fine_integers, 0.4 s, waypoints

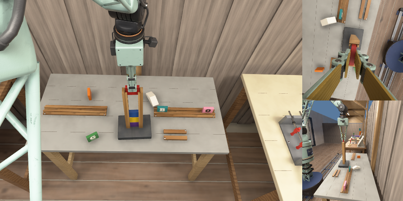R 756 -161 364, -1 0 -100, -100 -4 1, 13. Base. Camera 232 -202 1017, 57 -4 -82, -2 -100 4
75563,-16126,36416,22660,-21714,-72,1267,0,0,0

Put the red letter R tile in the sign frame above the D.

75553,-16116,28555,22675,-21730,-9,98,-3,-5,-1
